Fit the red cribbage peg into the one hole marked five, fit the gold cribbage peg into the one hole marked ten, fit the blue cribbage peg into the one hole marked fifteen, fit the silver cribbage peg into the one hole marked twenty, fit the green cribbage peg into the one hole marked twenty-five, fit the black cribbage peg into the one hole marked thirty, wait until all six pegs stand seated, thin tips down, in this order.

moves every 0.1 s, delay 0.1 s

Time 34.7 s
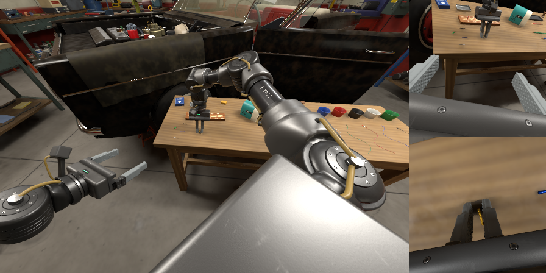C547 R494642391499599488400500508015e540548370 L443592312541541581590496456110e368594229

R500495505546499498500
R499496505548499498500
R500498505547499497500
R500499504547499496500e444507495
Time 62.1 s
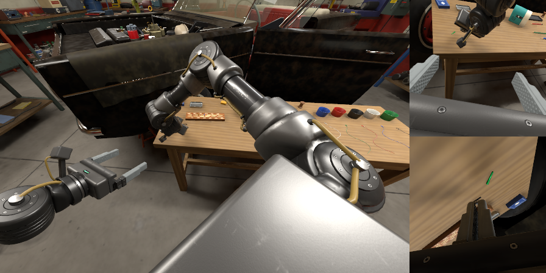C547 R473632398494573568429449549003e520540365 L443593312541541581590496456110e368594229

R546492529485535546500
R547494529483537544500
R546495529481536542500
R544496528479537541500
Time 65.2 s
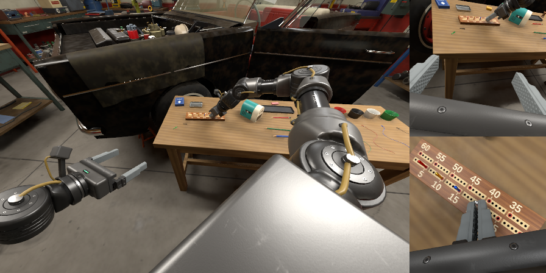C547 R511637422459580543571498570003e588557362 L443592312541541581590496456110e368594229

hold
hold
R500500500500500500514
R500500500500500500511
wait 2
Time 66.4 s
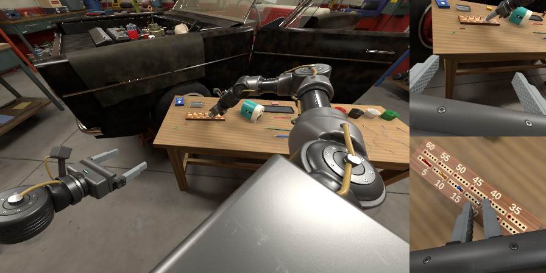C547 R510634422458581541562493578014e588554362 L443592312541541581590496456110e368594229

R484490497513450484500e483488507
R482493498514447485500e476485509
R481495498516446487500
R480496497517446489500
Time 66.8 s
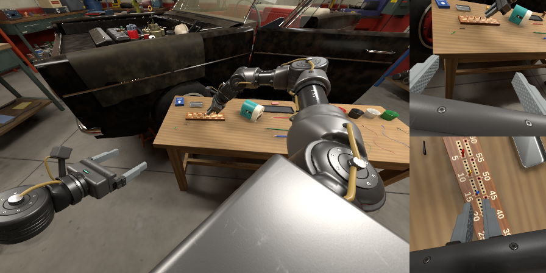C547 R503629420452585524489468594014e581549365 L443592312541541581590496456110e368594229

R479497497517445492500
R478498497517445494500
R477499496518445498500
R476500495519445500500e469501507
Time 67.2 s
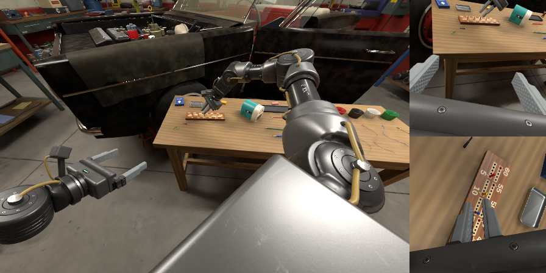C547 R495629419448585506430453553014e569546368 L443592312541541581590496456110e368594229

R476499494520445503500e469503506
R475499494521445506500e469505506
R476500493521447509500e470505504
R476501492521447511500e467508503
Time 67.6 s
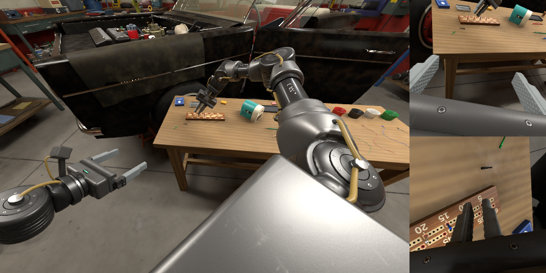C547 R487629417445583492418444490014e557549370 L443593312541541581590496456110e368594229

R476501491522448513500e468509502
R476501490523449516500
R477501489523450519500
R478502489523451521500
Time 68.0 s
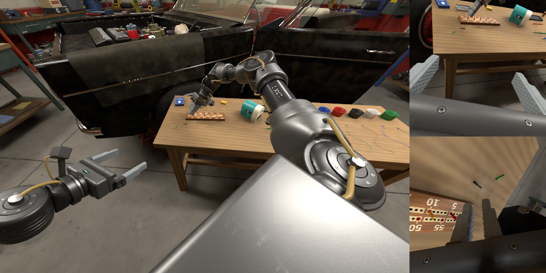C547 R478629414441577475458445428014e546552371 L443592312541541581590496456110e368594229

R479503489524452523500
R480504488524454525500
R481506488523457527500
R482509487521461527500
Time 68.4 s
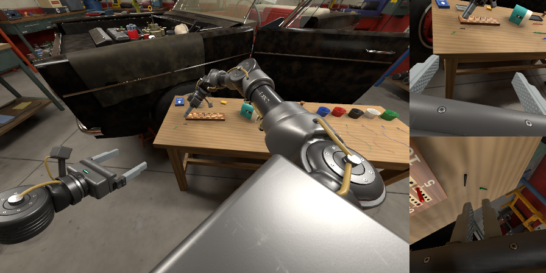C547 R469630409439568458534475410014e536561370 L443592312541541581590496456110e368594229

R484513489516471521500
R487514491511481515500
R492510495505491508500
hold
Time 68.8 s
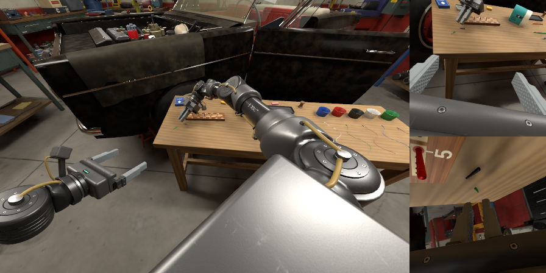C547 R464635405439562450563500422014e529573368 L443592312541541581590496456110e369594229

hold
hold
hold
R494505495500500500500
R488511490500499500500
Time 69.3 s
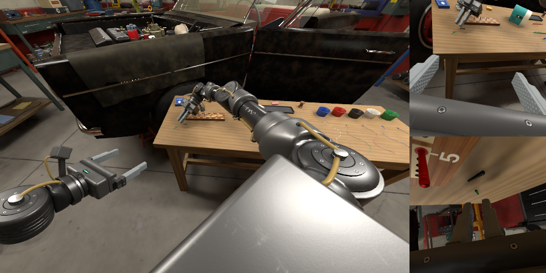C547 R463636405438561451563500422014e529574367 L443592312541541581590496456110e368594229

R485515487
R487515489
R492511493
R497507497
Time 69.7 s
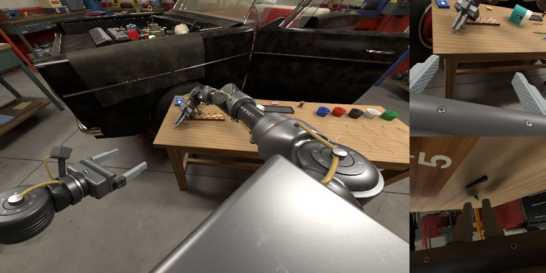C547 R458641401439561450564500423014e526576366 L443592312541541581590496456110e368594229

hold
hold
hold
R500501500500500500485
hold
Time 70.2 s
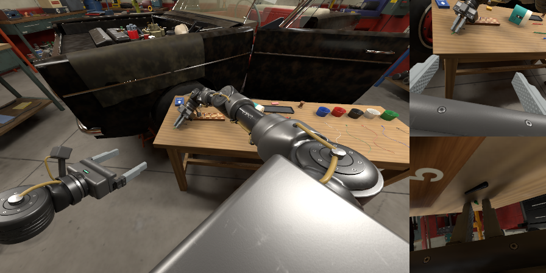C547 R458642401439561450564500423015e525577366 L443592312541541581590496456110e368594229

hold
hold
hold
hold
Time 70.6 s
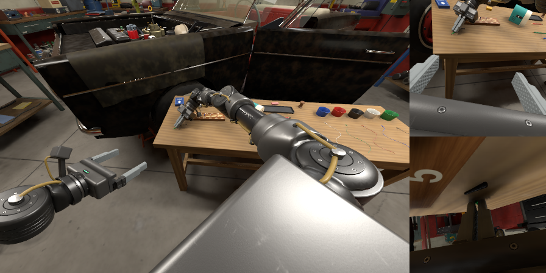C547 R458642401439561450564500423003e526577366 L443592312541541581590496456110e368594229

R505490503504500497500
R512481505509499494500
R523476508515498490500
R532482509519497487500
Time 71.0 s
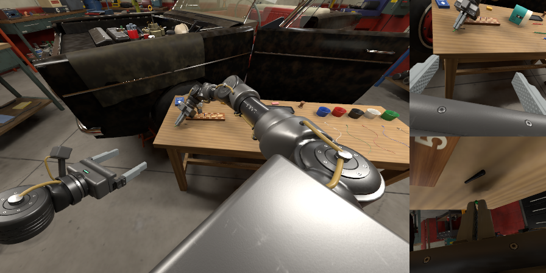C547 R463636403445572458565505424003e531562369 L443592312541541581590496456110e368594229

R538484513522497485500
R548487516528494479500
R562487520535492472500
R574487523540490465500
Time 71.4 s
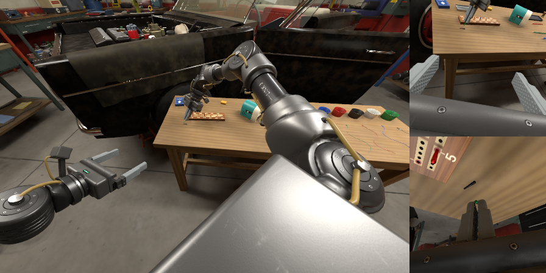C547 R483631409471595488573514433003e538538369 L443592312541541581590496456110e369594229

R580488525542489461500e511465493
R578494526540489459500e507490498
R574500527537490460500e502510503
R558507522528492468500e498523506
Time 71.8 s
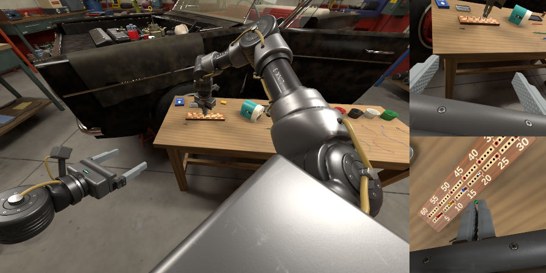C547 R509629418514594532585505448003e543531368 L443592312541541581590496456110e368594229

R536514514518495479500e496527506
R517515507510498489500e494521504
R506510502e497512502
R501503500501500499500
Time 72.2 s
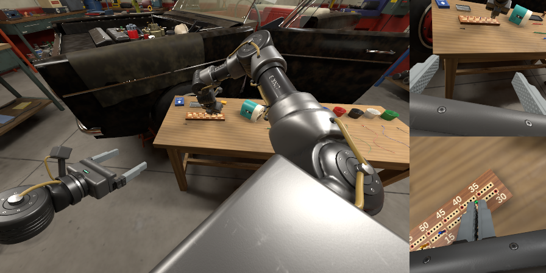C547 R519633422530582549588497452003e542538369 L443592312541541581590496456110e368594229

hold
hold
hold
R499501500
R499502500e502505501
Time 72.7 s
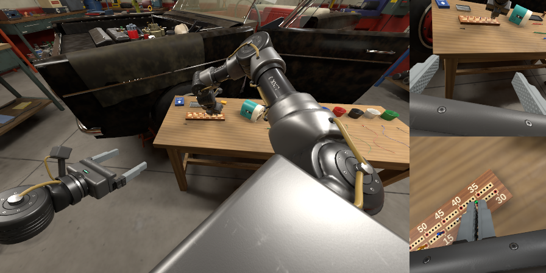C547 R519633422530582548588497452003e542538369 L443592312541541581590496456110e368594229

R499503500e503509502
R500504500e504510502
R501503500
R500503500
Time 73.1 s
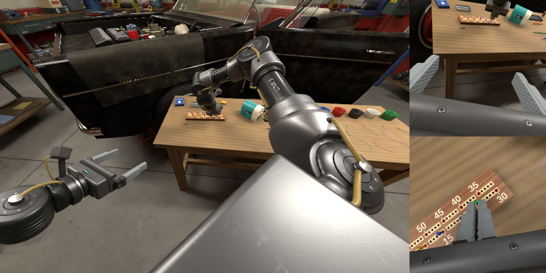C547 R519635422530582548588497452003e543541370 L443592312541541581590496456110e368594229

R500503500
R500504500
R500505500
R500505500
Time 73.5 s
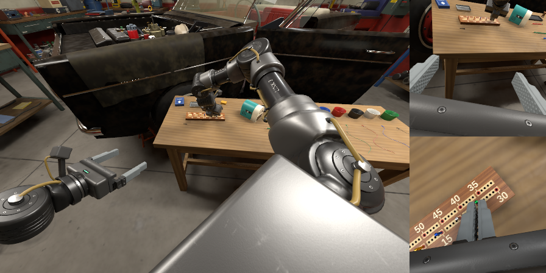C547 R519636422530582548588497452003e543542370 L443592312541541581590496456110e368594229

R500504500
hold
R500504500
hold
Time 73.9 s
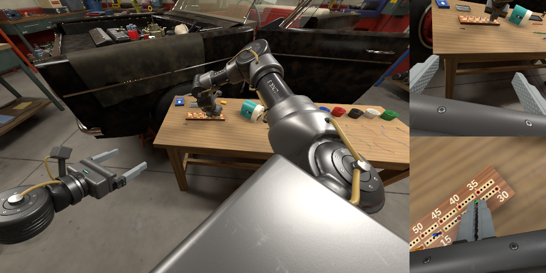C547 R519637422530582549588497452003e542543370 L443592312541541581590496456110e368594229

hold
hold
R500504500
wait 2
R500500500500500500500
hold
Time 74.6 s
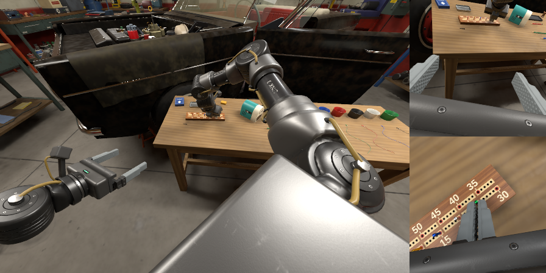C547 R519637422530582549588497452003e542543370 L443592312541541581590496456110e368594229

hold
hold
R500500500500500500514
R500500500500500500511
hold
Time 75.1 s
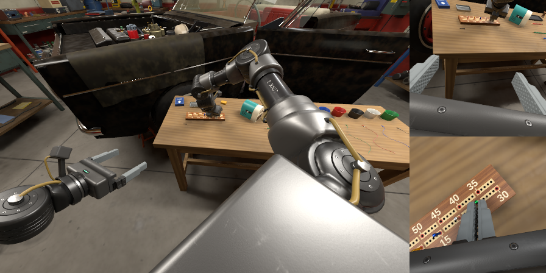C547 R519637422530582549587497452016e542543370 L443592312541541581590496456110e368594229

hold
R500500500
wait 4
R496491497499502505500
R491483494499505511500
R481479489499512525500
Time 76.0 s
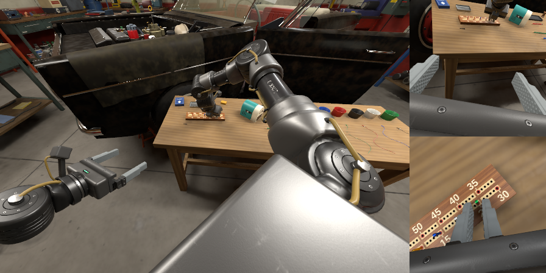C547 R518636421528583548587500450014e545541370 L443592312541541581590496456110e369594229

R471483485498519538500
R465488484495524547500
R463493484491526550500
R463497485487526550500
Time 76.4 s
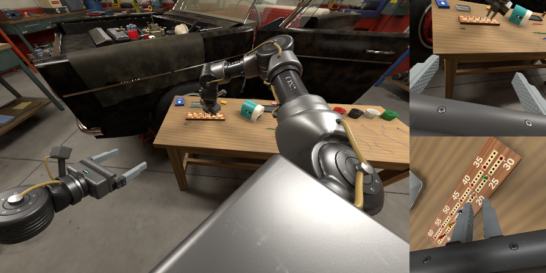C547 R507630416495591542562535430014e565542369 L443592312541541581590496456110e368594229

R463498486484526550500
R463500486479525549500e544531489
R464502486476523548500e536531490
R465506487473521546500
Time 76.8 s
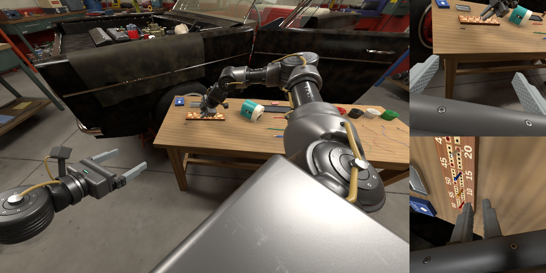C547 R493629410451582531508539408014e582553365 L443592312541541581590496456110e368594229

R467510489473517541500
R473515493479512531500
R480517496486507520500
R488512498
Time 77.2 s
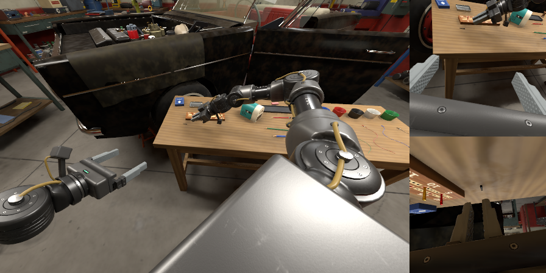C547 R480634407422558522475503403014e584565364 L443592312541541581590496456110e368594229

hold
R499501500500500501500
hold
hold
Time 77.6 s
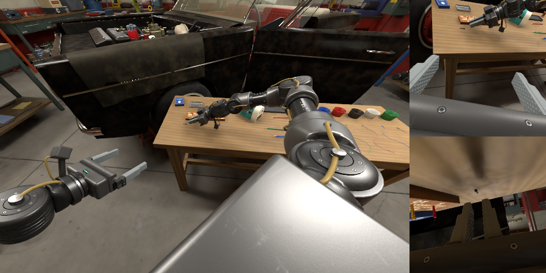C547 R479636407420556521475500403014e583567364 L443592312541541581590496456110e368594229

R491505502
R484510504
R480513505
R483513505
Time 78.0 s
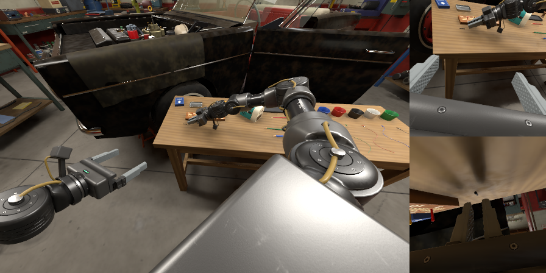C547 R475638408420556521475500403014e578569365 L443592312541541581590496456110e368594229

R490510503
R496506501
hold
R500501500
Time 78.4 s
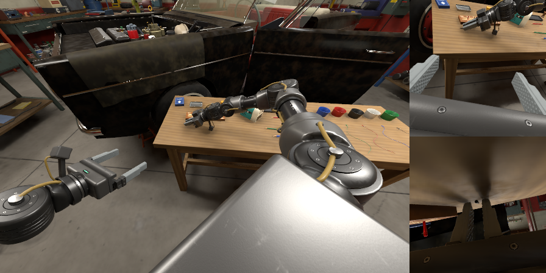C547 R472642409420556521475500403014e575571366 L443592312541541581590496456110e368594229

hold
hold
R500501500500500500485
hold
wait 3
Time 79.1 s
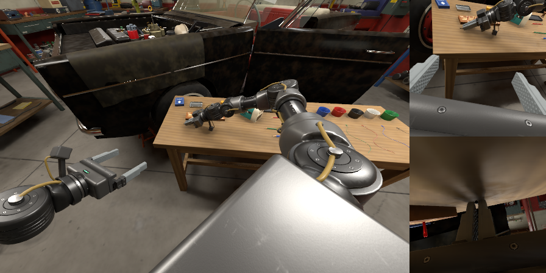C547 R472641409420556521475500403003e575571366 L443592312541541581590496456110e368594229

hold
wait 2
R503491502495504500500
R508481504488510501500
R517474507476520502500
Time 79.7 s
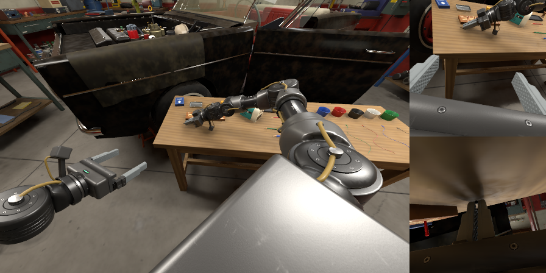C547 R473639409421557522470493405003e577569366 L443593312541541581590496456110e369594229

R525477509466530503500
R531482511459537504500e517484496
R533486512458540505500
R534489512459541506500
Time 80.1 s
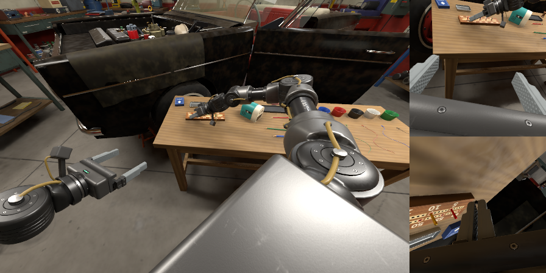C547 R485631414429565526433447449003e584564364 L443593312541541581590496456110e368594229

R534491510460543506500
R534493509462544507500
R534494508464546507500
R534496507465547508500
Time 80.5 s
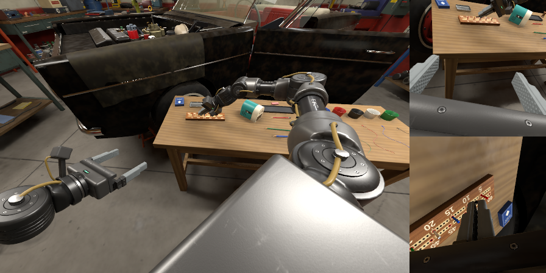C547 R499628417439573531430432523003e590562361 L443593312541541581590496456110e368594229

R534496506467548509500
R533497505469548510500
R533497505470549510500e510494495
R532498504472550511500e510493495
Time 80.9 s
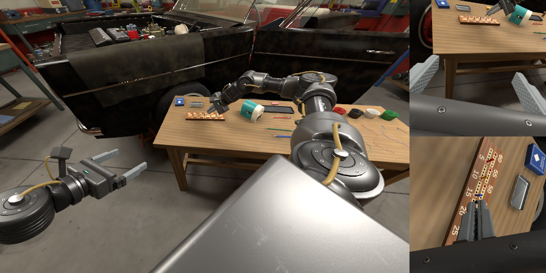C547 R512627419450580535475448582003e594560359 L443593312541541581590496456110e368594229

R531498504474551512500
R530501503476552512500
R529502503477552513500
R528505503479552513500
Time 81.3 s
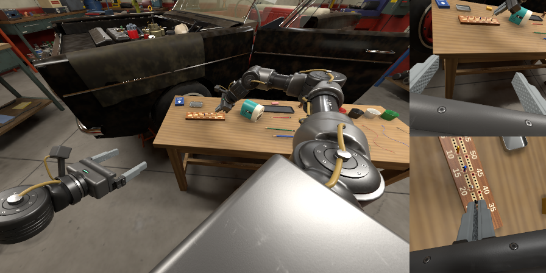C547 R522627420461584539535474590003e598559357 L443592312541541581590496456110e368594229

R525509503483548513500
R518514503488537510500
R512518502493524507500
R505513501497511503500
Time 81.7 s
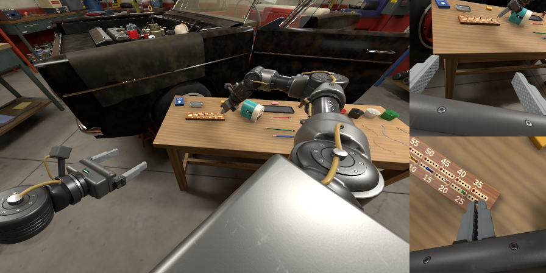C547 R530632422470586542578497562003e599560356 L443592312541541581590496456110e368594229

hold
hold
R500500500500500500500
R500500500
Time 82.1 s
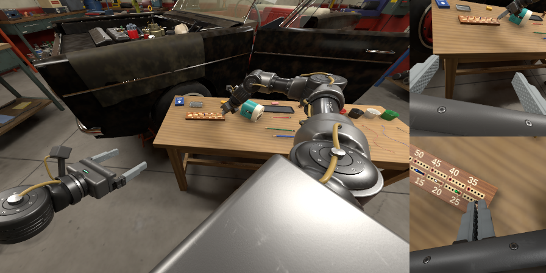C547 R530633422470586542579498561003e599561356 L443592312541541581590496456110e368594229

R500501500
R500502499
R500503499
R500504500
R500504500
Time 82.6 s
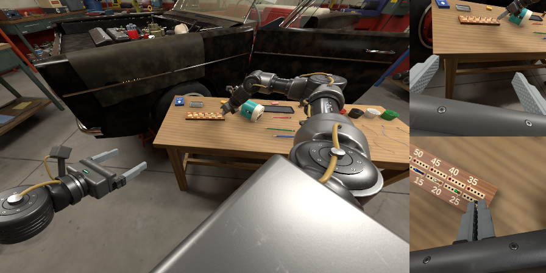C547 R530634421470586542579498561003e599561356 L443592312541541581590496456110e368594229

R500505500
R500504500
R500505500
R500504500
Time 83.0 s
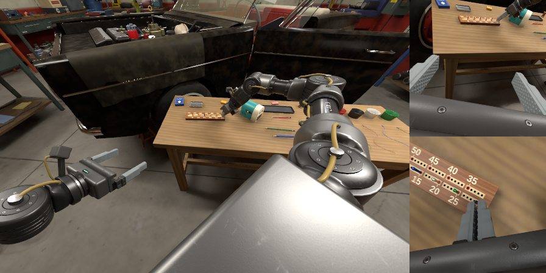C547 R530636422470586542579498561003e598562356 L443592312541541581590496456110e368594229

R500503500
R500502500
R500502500
R500503500
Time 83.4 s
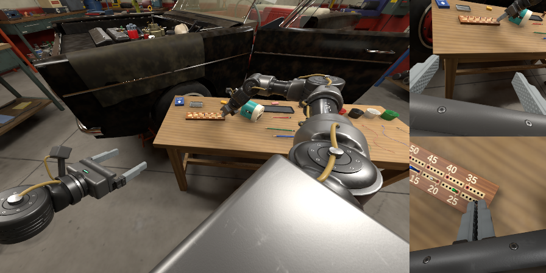C547 R530637422470586542579498561003e598562357 L443592312541541581590496456110e368594229

hold
hold
R500500500500500500500
hold
hold
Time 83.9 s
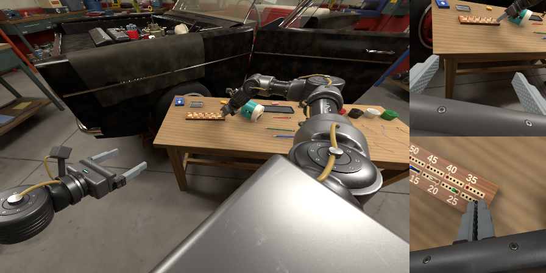C547 R530637422470586542579498561003e599562356 L443592312541541581590496456110e368594229

hold
R500500500500500500514
R500500500500500500512
hold
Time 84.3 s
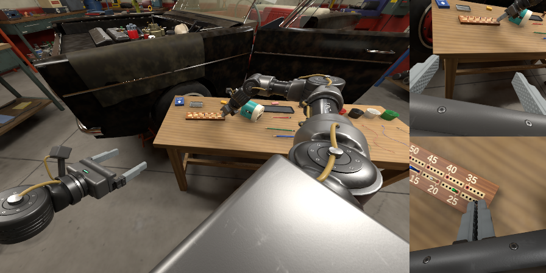C547 R530637422470586542579498561017e599562356 L443592312541541581590496456110e368594229

hold
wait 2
R501491498499500500525
R503481496500500500500
R506466491503500502500
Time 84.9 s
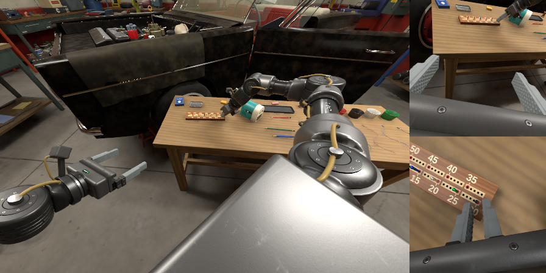C547 R530634421470586542579498561016e599561356 L443592312541541581590496456110e368594229

R510457486506500504500
R515456480511500508500
R516461477516500512500
R515472478517500512500
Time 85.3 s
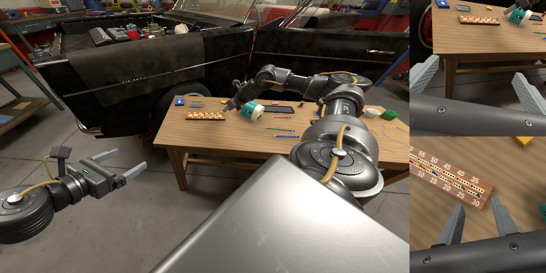C547 R535618414463576553580497560040e613557345 L443592312541541581590496456110e368594229

R512480483515500511500
R506490491
R503497496503499503500
hold
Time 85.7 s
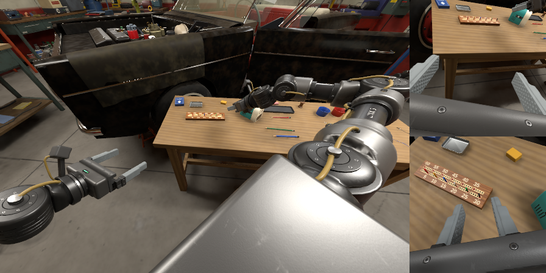C547 R538613410456565562580497560040e622554336 L443592312541541581590496456110e368594229

hold
R500500500
hold
hold
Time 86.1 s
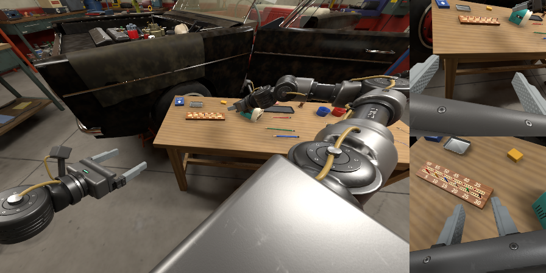C547 R538613410455565562580497561040e622554335 L443592312541541581590496456110e368594229

hold
hold
hold
hold
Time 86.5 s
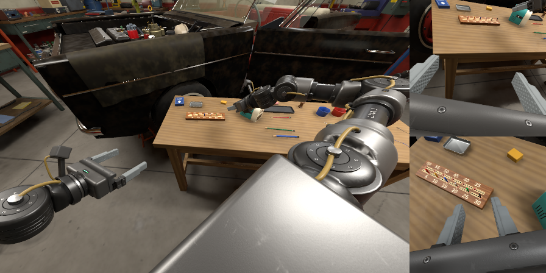C547 R538613410455565562580497561040e622554335 L443592312541541581590496456110e368594229

hold
hold
hold
hold
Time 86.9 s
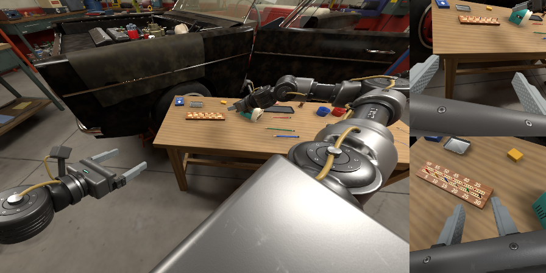C547 R538613410455565562580497561040e622554335 L443592312541541581590496456110e368594229

done
